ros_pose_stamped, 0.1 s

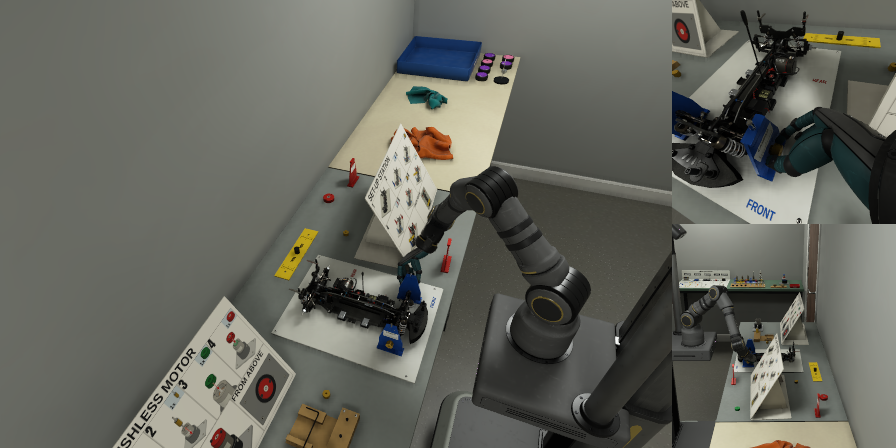R 397 -105 48, -31 65 -69, 92 0 -40, 9, tips 14 24 105, 17 55 105, 6 38 52. Base. Camera 230 706 1066, 32 -66 -68, -92 -38 -6
pose: {position: {x: 0.3974, y: -0.1052, z: 0.0475}, orientation: {x: -0.698, y: -0.600, z: -0.103, w: 0.377}}
gripper: {position: 0.0095}
thumb: {thumb_x: 0.0139, thumb_y: 0.0243, thumb_z: 0.1047}
index: {index_x: 0.0175, index_y: 0.0549, index_z: 0.1048}
middle: {middle_x: 0.0056, middle_y: 0.0378, middle_z: 0.0524}
base: {forward: 0.0000, left: 0.0000, turn_left: 0.000}

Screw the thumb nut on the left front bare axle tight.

pose: {position: {x: 0.3949, y: -0.1067, z: 0.0482}, orientation: {x: -0.641, y: -0.683, z: -0.296, w: 0.186}}
gripper: {position: 0.0118}
thumb: {thumb_x: 0.0134, thumb_y: 0.0243, thumb_z: 0.1047}
index: {index_x: 0.0165, index_y: 0.0580, index_z: 0.1054}
middle: {middle_x: 0.0056, middle_y: 0.0373, middle_z: 0.0573}
